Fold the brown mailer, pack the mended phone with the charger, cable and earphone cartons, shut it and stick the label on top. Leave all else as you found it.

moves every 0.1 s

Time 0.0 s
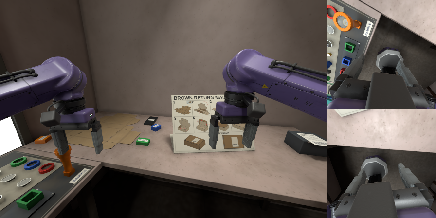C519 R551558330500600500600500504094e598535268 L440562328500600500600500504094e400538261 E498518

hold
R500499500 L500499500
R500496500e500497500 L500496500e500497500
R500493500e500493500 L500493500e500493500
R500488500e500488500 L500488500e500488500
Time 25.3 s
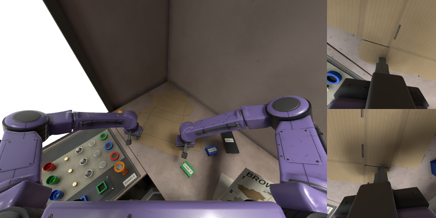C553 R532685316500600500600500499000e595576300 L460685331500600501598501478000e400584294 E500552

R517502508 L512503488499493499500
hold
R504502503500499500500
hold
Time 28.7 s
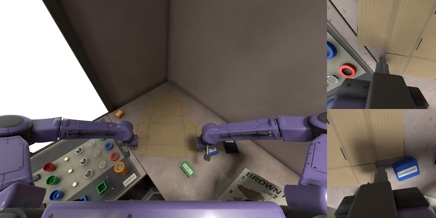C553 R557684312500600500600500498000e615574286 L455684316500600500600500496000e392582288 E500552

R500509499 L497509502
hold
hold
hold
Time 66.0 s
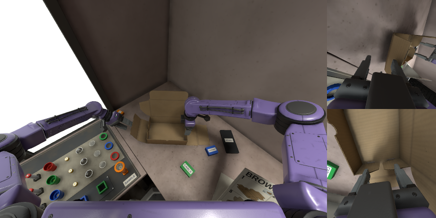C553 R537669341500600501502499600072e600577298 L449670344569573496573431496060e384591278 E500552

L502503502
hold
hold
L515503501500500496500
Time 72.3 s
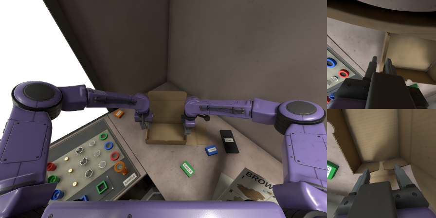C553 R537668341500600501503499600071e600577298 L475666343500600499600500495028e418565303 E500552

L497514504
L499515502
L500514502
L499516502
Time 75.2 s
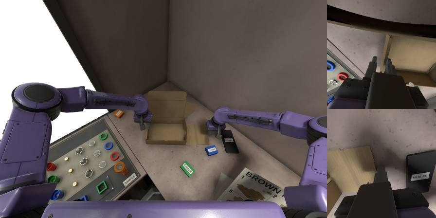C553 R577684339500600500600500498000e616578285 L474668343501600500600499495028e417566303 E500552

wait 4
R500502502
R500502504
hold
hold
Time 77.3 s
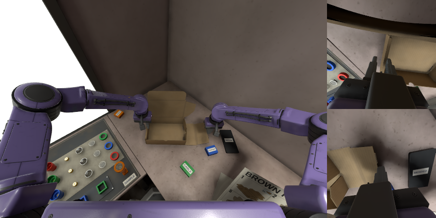C553 R572677340501600500600499498000e615574287 L473668343500600500600500495027e417566303 E500552

R477481502
R493490502
R509494501500500502500
R514501501500500508500
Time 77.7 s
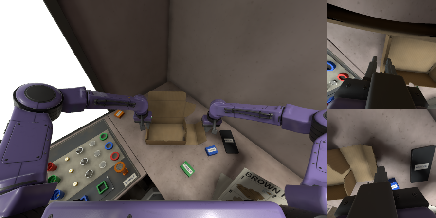C553 R569672340500600500600500498000e615572286 L474668343501600500600499495027e417566303 E500552

R511509501500500514524
R505517501500500519500
R501522502500500520540
R497530502500500516525
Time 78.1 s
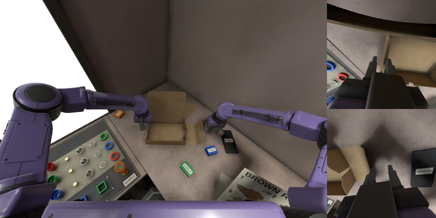C553 R571675340484599500599516498042e620576281 L474668343501600500600499495027e417566303 E500552

R494536502500500511508e498524501
R489530502e493519507
R484518502e494511506
R483503502
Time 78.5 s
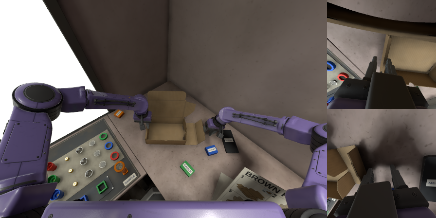C553 R570683340474597500597526498050e619582282 L474668344501600501600499495027e417566304 E500552

R485486502500500500496
R486477502
R486475501500500500490
R485479502
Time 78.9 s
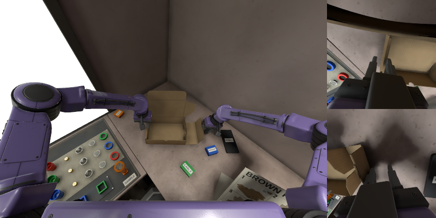C553 R564677340474596501596526498035e619579282 L474667343501600500600499495027e417566303 E500552

R484485502500500500489
R484493502
R487499502
R491502502
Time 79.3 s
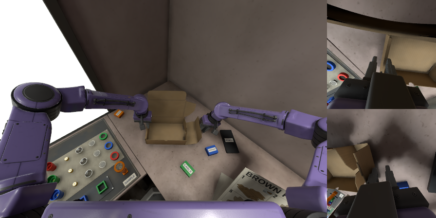C553 R560674340474597501597526498024e618576284 L474667343501600500600499495027e417566303 E500552

hold
R496503501
R497503501500500500489
hold
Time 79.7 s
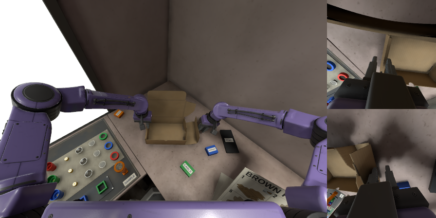C553 R559674340474597501597526498015e617576284 L474667343501600500600499495027e417566303 E500552

hold
hold
R498501501499500500488
hold
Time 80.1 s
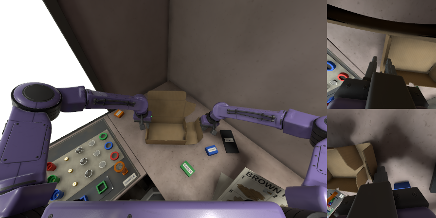C553 R558674340474597501597526498000e617576284 L474667343501600500600499495027e417566303 E500552

hold
R500501502500500500500
hold
hold
hold
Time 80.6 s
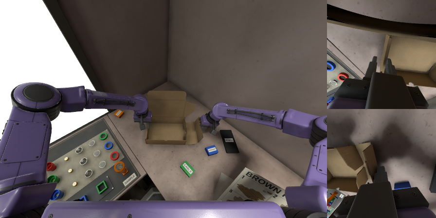C553 R558674340474597501597526498000e617576285 L474667343501600500600499495027e417566303 E500552

R500489501
R503478501500500499500e508492491
R511470501500500495500
R522470501499500489500
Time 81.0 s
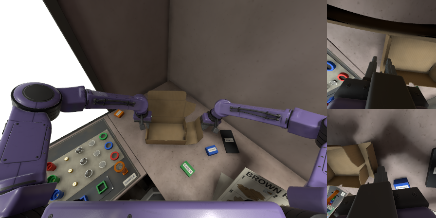C553 R560667340477597501597523498000e618574283 L474667343501600500600499495027e417565303 E500552

R531474501499500484500
R536479501499500482500
R534485501499500483500
R528489501499500486500
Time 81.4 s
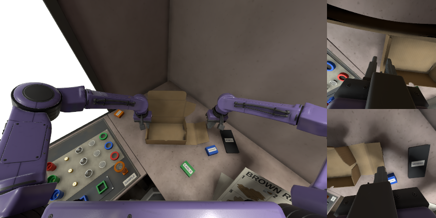C553 R570661340494600500600506498000e620568281 L474667343501600500600499495027e417566303 E500552

R519494501
hold
hold
R501501502
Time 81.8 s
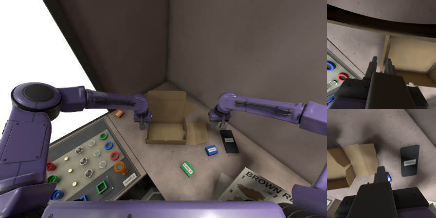C553 R574659340500600500600500498000e619566281 L474667343501600500600499495027e417565303 E500552

hold
hold
L499497501
L499489500
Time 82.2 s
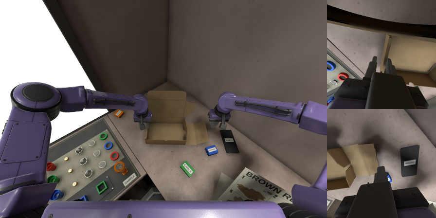C553 R574659339500600500600500498000e619566280 L474667343501600500600499495028e417565303 E500552

L497492498500498501500
L495499495500497501500
L495508495e497505500
R499501499e501504500 L497513497500498500500
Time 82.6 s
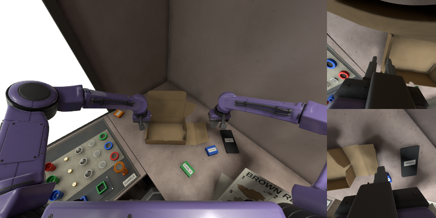C553 R574659339500600500600500498000e619566280 L473667342500600500600500498028e416564302 E500552

R497509501500500504500 L499511499
R494517502500500509523 L499508500
R493526502500500513500
R492531503501500515540
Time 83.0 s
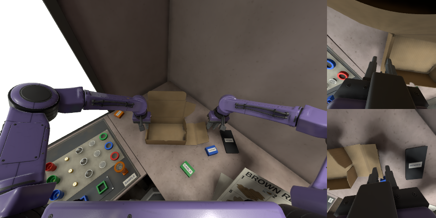C553 R572664340493600500600507498023e620570280 L473668342501600501600499498028e415566303 E500552

R494537502501500515521
R495541502501500514505
R496545501500500511500e497527503
R494545501500500507500e493526507
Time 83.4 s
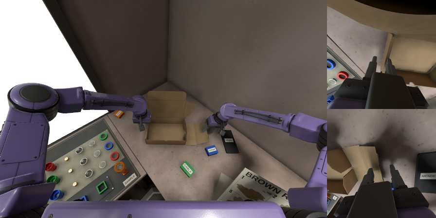C553 R570678340477597500597523498048e620577281 L473668342501600500600499498028e415566302 E500552

R490533501500500504500
R485517501
R485498502
R485485501500500500497
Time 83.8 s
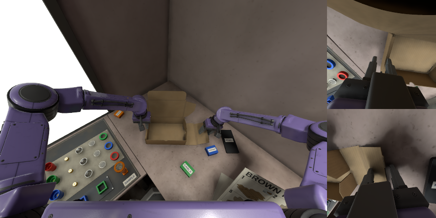C553 R566682340474597500597526498048e618581283 L473667342501600500600499498028e415565302 E500552

R487477501
R486475501500500500491
R484480502
R483486502500500500488
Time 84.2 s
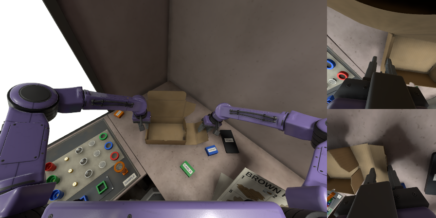C553 R562675340474597500597526498025e618577283 L473668342501600501600499498028e415565303 E500552

R484493502
R486499501
R490502501
hold
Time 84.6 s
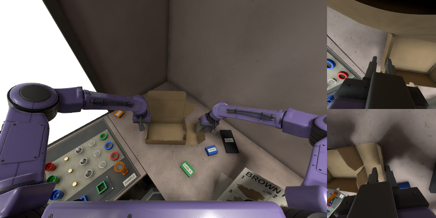C553 R558674340474597501597526498024e616576285 L473668342501600500600499498028e415565302 E500552

hold
R499502501500500500488
hold
hold
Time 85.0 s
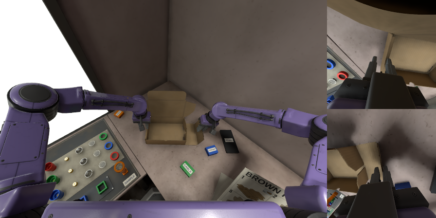C553 R558674340474597501597526498013e616576285 L473667342501600501600499498028e415565302 E500552

hold
R499502501499500500487
hold
hold
hold
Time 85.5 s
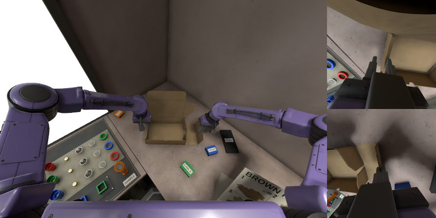C553 R558674340475597501597525498002e616576285 L472668342501600501600499498028e415565303 E500552

R496489501500500498500e500496500
R492478501499500494500e497489503
R484467501499500490500
R475464502499499486500
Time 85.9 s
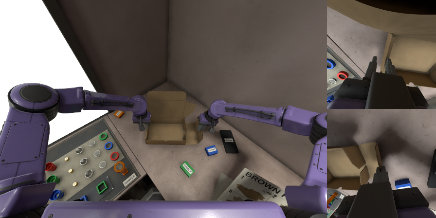C553 R556669340480598501598520498002e615574286 L472668342501600501600499498027e415566303 E500552

R466465502499499482500
R458469502500499479500
R454476502500499478500e439471535
R453483502500499479500e435480532
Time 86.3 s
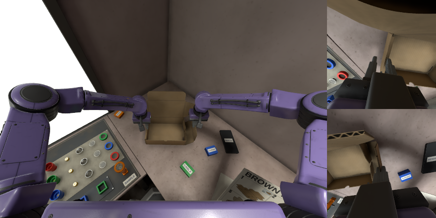C553 R546659341503600499600497498002e601563296 L472668342501600501600499498028e415566303 E500552

R458491502500499481500
R464497502501499484500
R475500502501499489500
R485502502501499495528
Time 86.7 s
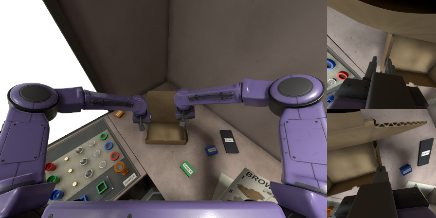C553 R535655341523597498597477498002e583559303 L473668342501600500600499498028e415565302 E500552

hold
hold
hold
R502497501501500502500
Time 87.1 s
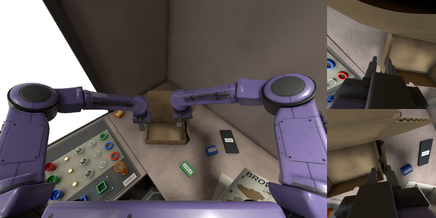C553 R533656341524597499597476498030e580559304 L473668342501600500600499498028e415565302 E500552

R513481501501500509500
R529466501500500520500e567491471
R549470501500500531500e599508451
R565487500500500540506
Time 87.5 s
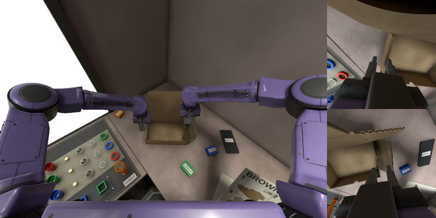C553 R540648341508600500600492498030e597557297 L473668342501600500600499498028e416565302 E500552

R574510500501500545500
R575528500501500547508
R564544500501501546500
R547553501502501542516
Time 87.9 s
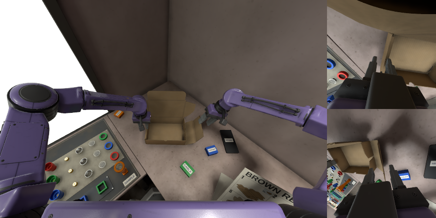C553 R561654340459591499591541498044e624572275 L472668342501600500600499498028e415565302 E500552

R520553502503501534500
R497546502503501525500
R488532502502501515500
R489518502
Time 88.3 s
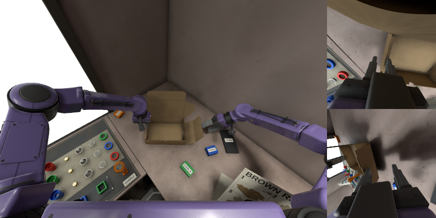C553 R565668340432573501573568499060e625584273 L472668342501600500600499498028e415565302 E500552

hold
hold
R499501501
hold
hold
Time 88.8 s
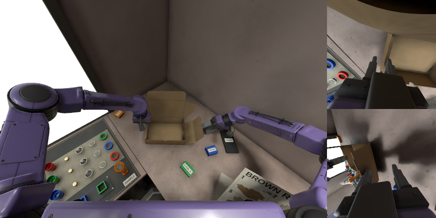C553 R564670340430572501572570499060e624585273 L473668342501600500600499498028e415565302 E500552

hold
R485503501500500504500
R470504502500500507510e493512508
R457504502500500507500e490512512
R452502502500500504505e489507514
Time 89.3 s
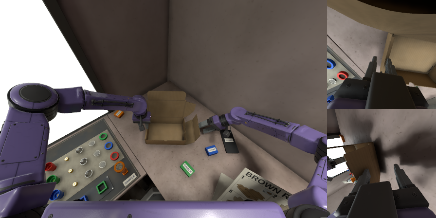C553 R557671340427568501568573499070e623587275 L472668342501600500600499498028e415565302 E500552

R450497502500500499500e488500517
R449494501500500494496e487492519
R449493501499499488500
R452494501499499483495
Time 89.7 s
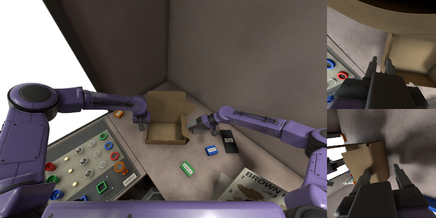C553 R541670341429571501571571498069e619586281 L472668342501600500600499498028e415565303 E500552

R459502501499499478500
R468511501499500475500
R480520499496498474497
R492525496493496474495
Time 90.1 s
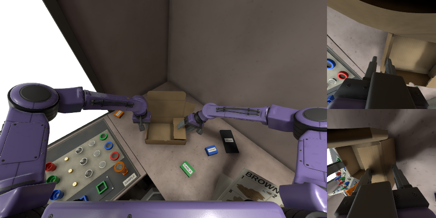C553 R530670341445584500584555498061e607576293 L472668342501600501600499498028e415565303 E500552

R503526493488494476500
R510525489485494477494
R514519486484495478500e465500517
R515514484483496479494
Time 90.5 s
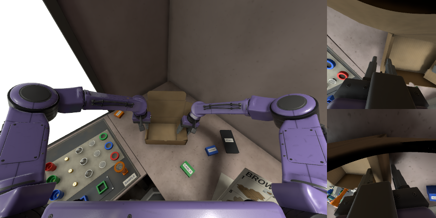C553 R532679337472595484596529498054e594573301 L473668342501600500600499498028e415565302 E500552

R514508482482496480500
R512503483482497480490
R507501484482498481500
R504500485482499481494
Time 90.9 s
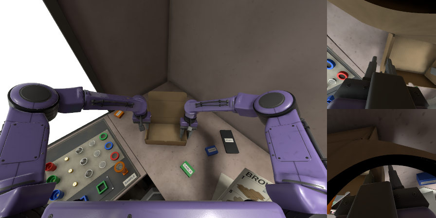C553 R535680332490594468599510498039e583574305 L473668342501600500600499498028e415566302 E500552

R502501486482500483500
R503502487484500484496
R502502491488500489500
R503502494493500493469
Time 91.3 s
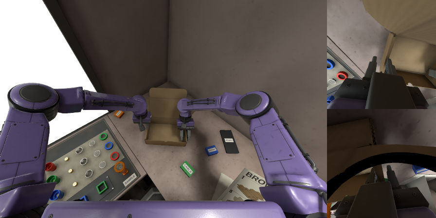C553 R535680328507587451600491498031e573577307 L473668342502600500600498498028e415566302 E500552

hold
hold
hold
hold
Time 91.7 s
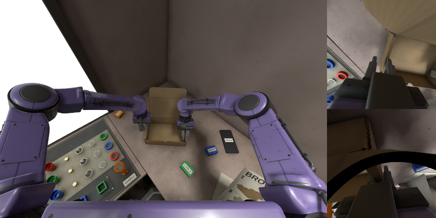C553 R535680328506586449599491496015e573578307 L473668342501600501600499498028e415566303 E500552

hold
R500512500497498496507
R500519502
R499519502
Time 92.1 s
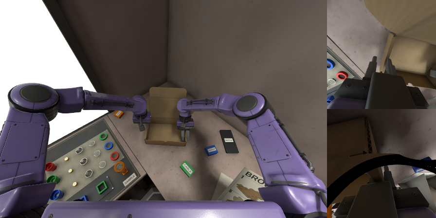C553 R535681329507586449599490496017e571579308 L473668343501600501600499498028e415566303 E500552

R499518501496498498507
R499515500495498498500
R499513499493499498507
R498511499493499499500 L497508502
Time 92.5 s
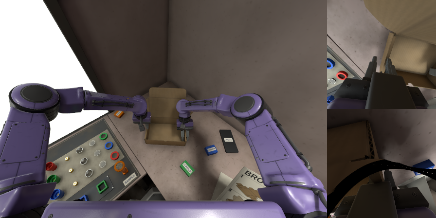C552 R535682330508587452599489497019e570580309 L472668343501600501600499499028e415566304 E500552

hold
L498508502
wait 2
R498505499
R498500499
R498499499e496510500
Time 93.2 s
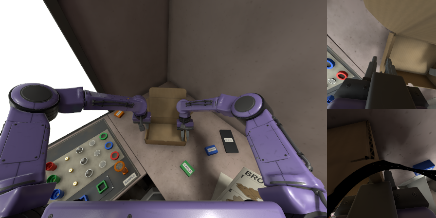C553 R535682330508587452599490497018e571579308 L473668343501600501600499499028e415566304 E500552

R498499499493499498510
hold
hold
hold
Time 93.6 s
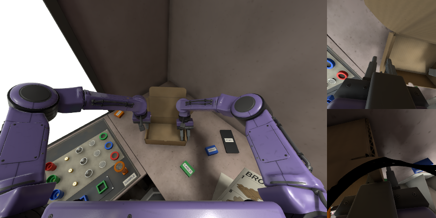C553 R536681329509586449599488498028e571580308 L473667342501600501600499499028e415565303 E500552

R499503500498499500500
R499496502504499502500
R499488505511499505500
R499481509517498507500
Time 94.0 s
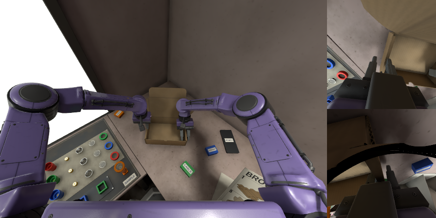C553 R536680329508588453599489498028e573577307 L473667342501600500600499498028e415565302 E500552

R499477513520498507500
R499475516521498506500
R499475519522499504500e520462490
R499476521523499503500
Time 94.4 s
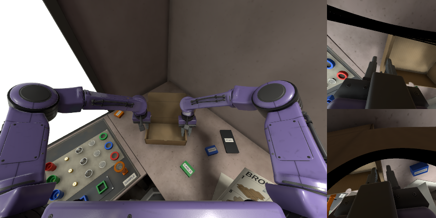C553 R536672333503596474600496498028e580564305 L473668342501600500600499498028e415565303 E500552

R501477522523499503500
R507482521519499502500
R513488519515500502500
R512500513
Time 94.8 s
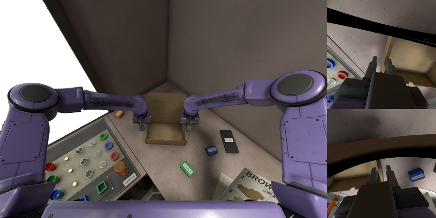C553 R537666339501600494600499498028e584555302 L473668342501600500600499498028e415565303 E500552

R508509508
R504515504
R501516502
R501515502e499510503
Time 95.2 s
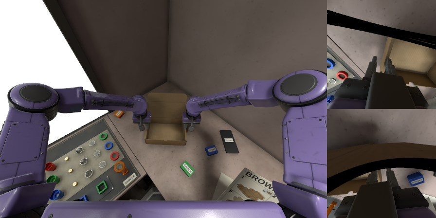C553 R539667341500600500600500498028e585555301 L473668342501600500600499498028e415566303 E500552

R501516502e500511503
R501517502
hold
hold
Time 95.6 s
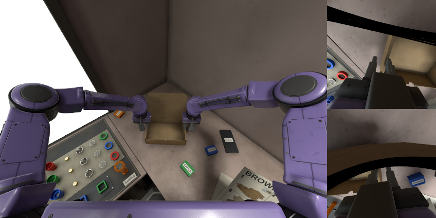C553 R539668342498600500600502498028e586556302 L473668343501600501600499499028e416566304 E500552

R502516502
hold
hold
R502504502 L498492501
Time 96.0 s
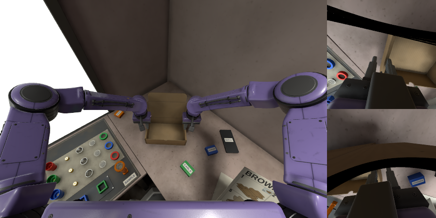C553 R539668342498600500600502498028e587556302 L473668343501600501600499499028e416566304 E500552

R502491502 L497477502499503502500
R506471501 L492461507500514504500e491478492
R512452499500500498507 L485451511502528506507e487477490
R528444493501500499500 L474453517502540508500e484485490
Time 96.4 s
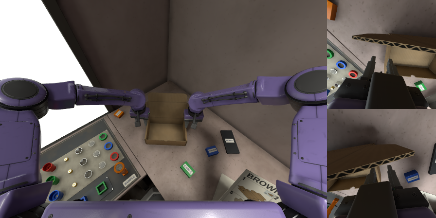C553 R541661340500600499600500498034e588551297 L471658342498600501599502487035e413560299 E500552

R544449488501500500514 L464460523502546510508e483490490
R560464487500500500500 L456472531501548511500e484498492
R569477486499499500513 L452482536499548512507e485503493
R575490485 L449490538498548513500e487510496
